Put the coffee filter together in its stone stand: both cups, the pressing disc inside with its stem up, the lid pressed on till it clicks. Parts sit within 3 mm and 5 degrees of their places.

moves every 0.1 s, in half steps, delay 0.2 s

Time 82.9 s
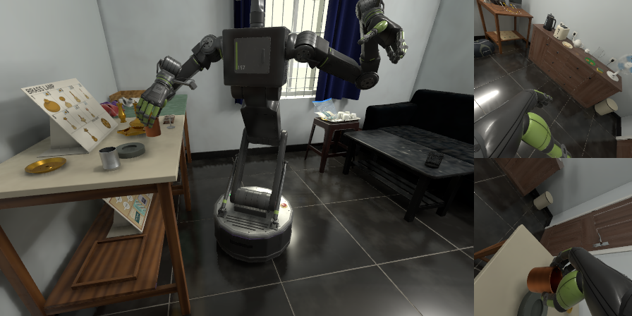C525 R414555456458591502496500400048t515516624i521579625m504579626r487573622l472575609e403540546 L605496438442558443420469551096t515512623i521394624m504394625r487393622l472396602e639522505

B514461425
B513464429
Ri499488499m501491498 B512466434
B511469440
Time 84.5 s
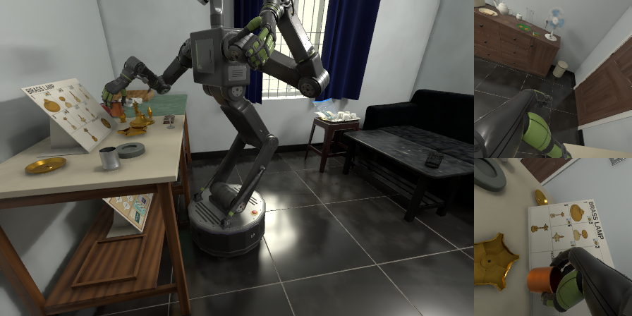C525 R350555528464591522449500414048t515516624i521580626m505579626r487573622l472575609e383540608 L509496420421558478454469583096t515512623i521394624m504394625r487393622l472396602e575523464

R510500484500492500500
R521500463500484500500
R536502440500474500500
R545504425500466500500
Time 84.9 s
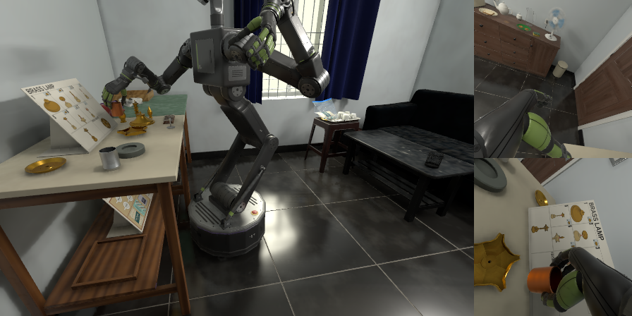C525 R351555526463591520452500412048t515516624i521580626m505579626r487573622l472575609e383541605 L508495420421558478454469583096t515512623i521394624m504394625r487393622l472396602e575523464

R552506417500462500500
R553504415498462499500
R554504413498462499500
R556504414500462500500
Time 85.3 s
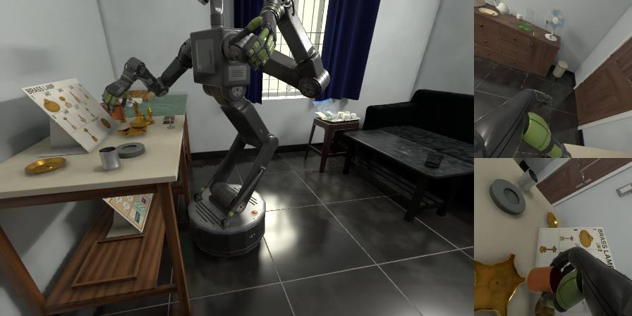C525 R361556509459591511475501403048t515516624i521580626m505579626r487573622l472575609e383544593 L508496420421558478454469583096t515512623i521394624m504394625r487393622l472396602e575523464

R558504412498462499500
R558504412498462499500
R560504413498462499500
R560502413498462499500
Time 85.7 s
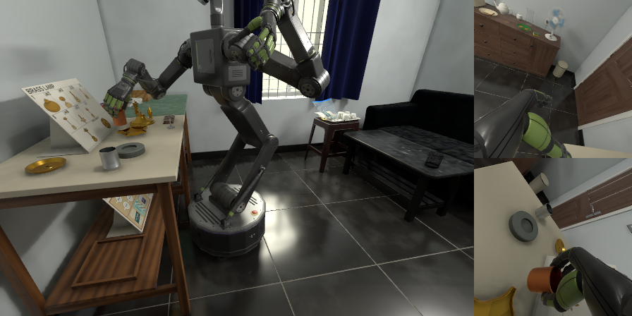C525 R373557489458591499503501400048t515516624i521580626m505579626r487573622l472575609e383544579 L508496419421558478454469583096t515512623i521394624m504394625r487393622l472396602e575523464

R558500414498462499500
R557500416498462499500
R551510427498466499500
R539522444498474499500
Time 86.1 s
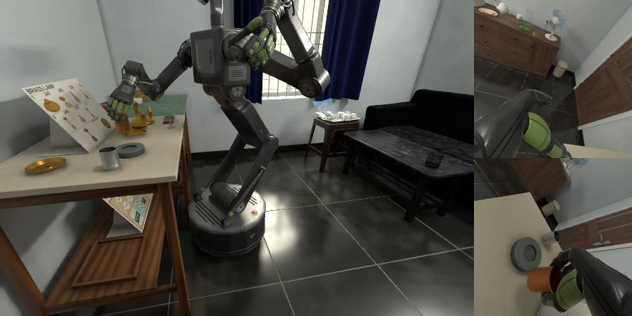C525 R386558469460591487532500405048t515516624i521580626m505579626r487573622l472575609e385543564 L508496419421558478454469583096t515512623i521394624m504394625r487393622l472396602e575522464

R522528467498484499500
R508528488498492499500
R503522499
R501516503500500500500
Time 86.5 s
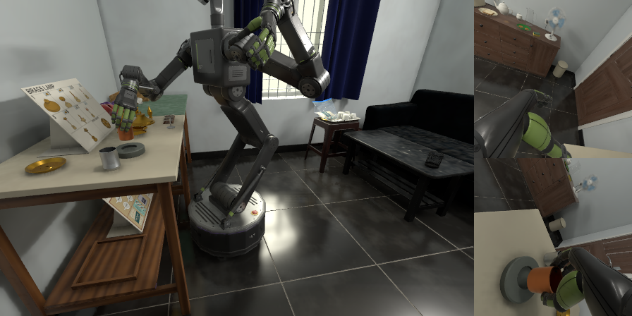C525 R393564458463591480547500412048t515516624i521580626m505579626r487573622l472575609e388543558 L508496419421558478454469583096t515512623i521394624m504394625r487393622l472396602e575522464

hold
hold
hold
hold
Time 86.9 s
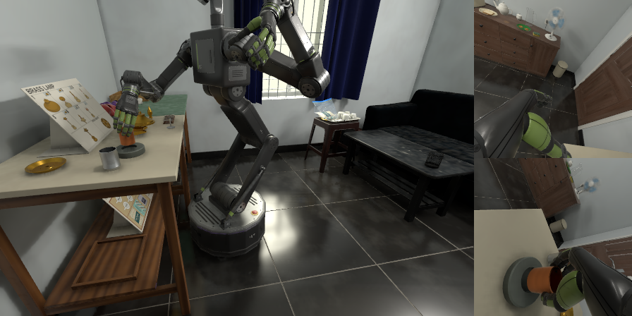C525 R394566458463591480547500412048t515516624i521580626m505579626r487573622l472575609e389544558 L508496419421558478454469583096t515512623i521394624m504394625r487393622l472396602e575522464

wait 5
R497510501501500498500
R496520501502500494500
R497524501
R500520500
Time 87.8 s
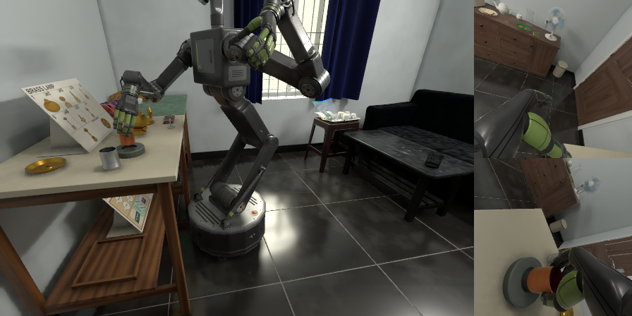C525 R393569458464592481547500412048t515516624i521580626m505579626r487573622l472575609e389544559 L508496419421558478454469583096t515512623i521394624m504394625r487393622l472396602e575522464

R501516503
R501512503
hold
hold
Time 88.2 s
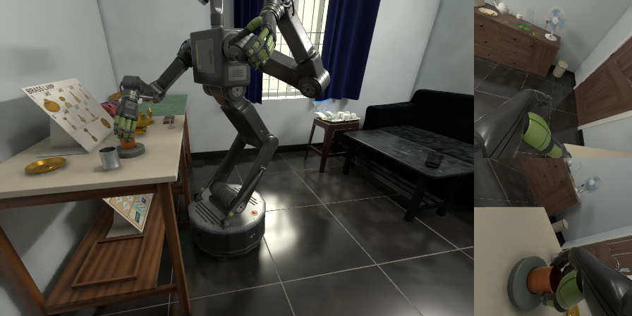C525 R393572458465592481547500412048t515516624i521579626m505579626r487573622l472575609e390545559 L508496420421558478454469583096t515512623i521394624m504394625r487393622l472396602e575522464

hold
hold
Rt501516497i499491499m500494498
Rt500505500i500497500m500498500
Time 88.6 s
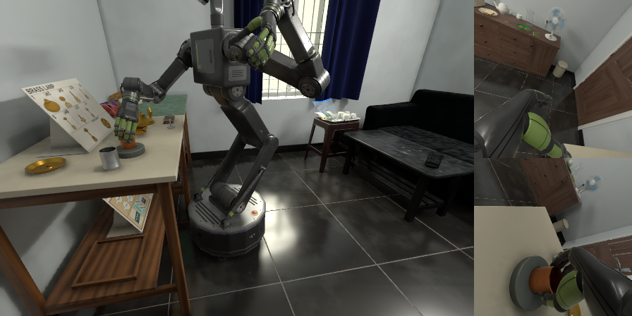C525 R393573458465592481547500412050t515515625i521580626m504579626r487573622l472575609e390546559 L508496419421558478454469583096t515512623i521394624m504394625r487393622l472396602e575522464

Rt500499500i500501500m500501500r500501500l500501500
Rt500497500i500503500m500503500r500504500l500504500
Rt500495500i500505500m500505500r500506500l500506500
Rt500486499i500514499m500513499r500518500l500517498
Rt500488500i500509500m500510500r500515500
Rt500493500r500511500
hold
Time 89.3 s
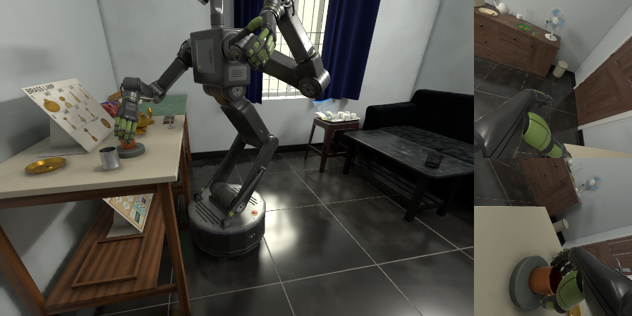C525 R393573458465592481547500412073t515503624i521592625m504591625r487588622l472591608e390546559 L508496419421558478454469583096t515512623i521394624m504394625r487393622l472396602e575522464

Ri500499500
R499496502
R499480502
R499460502
R500444500
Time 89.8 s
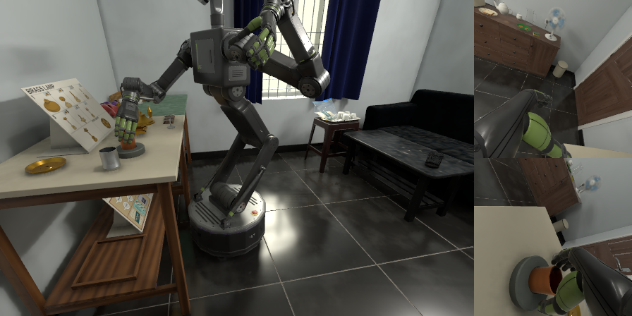C525 R393573458465592481547500412075t515502624i521591626m504592626r487591622l472593607e390545559 L508496419421558478454469583096t515512623i521394624m504394625r487393622l472396602e575522464

R501438492500498500500
R501456460497492501500
R502480429497488503500
R504498410498486506500
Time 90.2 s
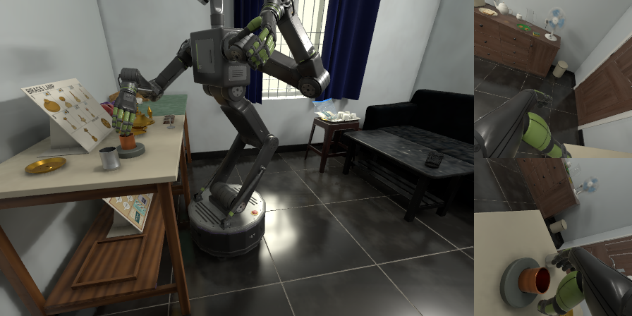C525 R393561456465592480548500412074t515502624i521591626m504592626r487591622l472593607e388540554 L508496420421558478454469583096t515512623i521394624m504394625r487393622l472396602e575522464

R505504406495484507500
R506506417495486507500e521456435
R504504434496490505500e510450446
R501502454497492503500e507458462
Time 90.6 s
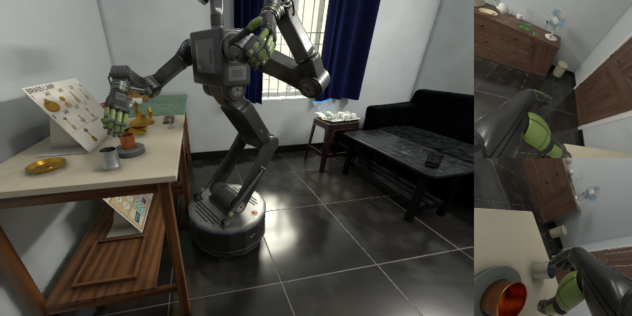C525 R394561436464590475558500418074t515502624i521591626m504592626r487592622l472593607e393532538 L508496419421558478454469583096t515512623i521394624m504394625r487393622l472396602e575522464

R500500470495494502500e507472475
R500500481e506482483
R500500487e505486487
hold
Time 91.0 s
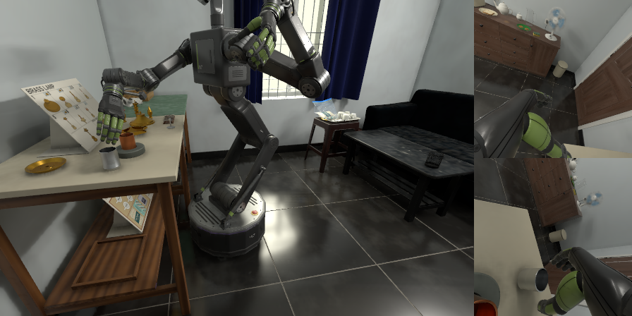C525 R394562426463588471562500421074t515502624i521591626m504592626r487592622l472593607e394525532 L508496419422558478454469583096t515512623i521394624m504394625r487393622l472396602e575522464

hold
hold
hold
hold
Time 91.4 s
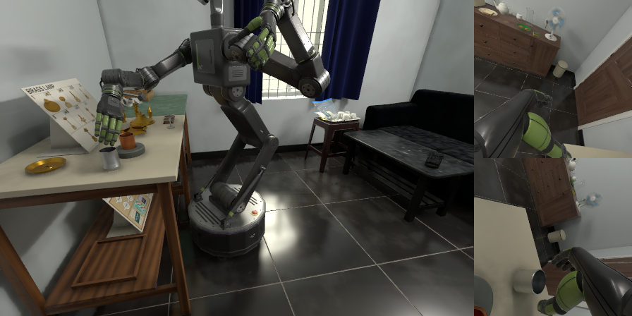C525 R394562425463588471562500421074t515502624i521591626m504592626r487592622l472593607e394524531 L508496419421558478454469583096t515512623i521394624m504394625r487393622l472396602e575522464

hold
hold
R501496503
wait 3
R498512499500498500500i500501500r500501500e502494494
R496530494e503490491
R494540494e508492490
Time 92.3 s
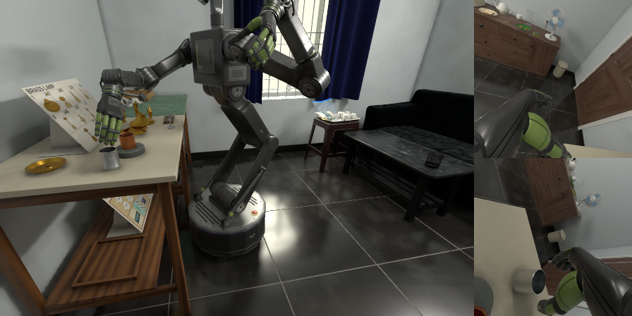C525 R394564425463588471562500422075t515502624i521591626m504592626r487592622l472593607e394523531 L508496419421558478454469583096t515512623i521394624m504394625r487393622l472396602e575522464

R495542496e508496490
R496534499e507498492
R497524501e506500494
R501514503e504498495
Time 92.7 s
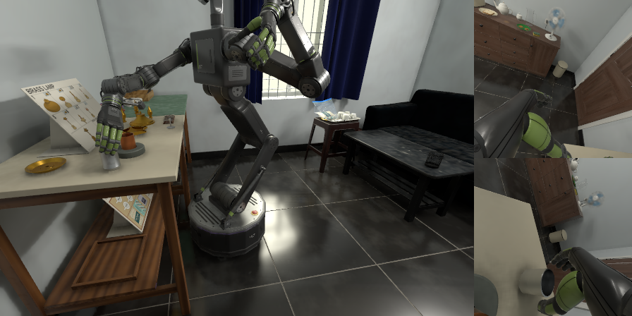C525 R393572423463588471562500422075t515502624i521592626m504592626r487592622l472593607e395522529 L508496419421558478454469583096t515512623i521394624m504394625r487393622l472396602e575522464

R501510504e499496496
hold
R499498502
hold
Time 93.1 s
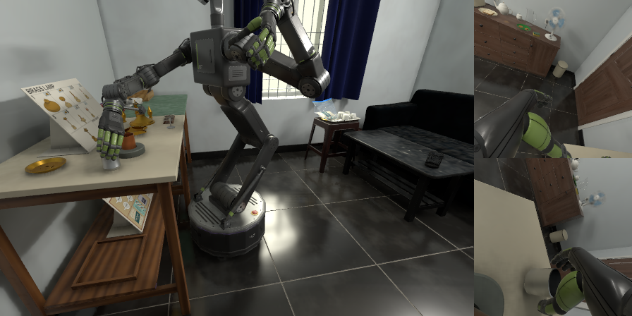C525 R393575423463588471562500422075t515502624i521592626m504592626r487592622l472593607e395522529 L508496419421558478454469583096t515512623i521394624m504394625r487393622l472396602e575522464

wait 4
Rt500505500i500496500m500495500r500496500l500490502
hold
Rt500505500i500496500r500496500l500491501
Rt500504500i500496500m500495500r500496500l500495500
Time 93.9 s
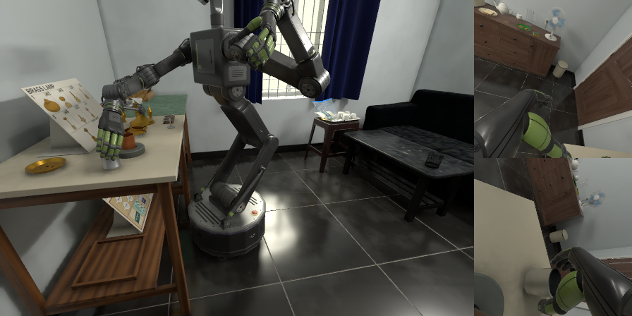C525 R393575423464588471562500422068t515505624i521589626m504588626r487589622l472585609e395522529 L508496419421558478454469583096t515512623i521394624m504394625r487393622l472396602e575522464

Rt500504500i500496500m500495500r500496500l500495500
Rt500504500i500496500m500495500r500495500l500495500
Rt500504500i500496500m500495500r500495500l500495500
Rt500504500i500496500m500494500r500495500l500495500
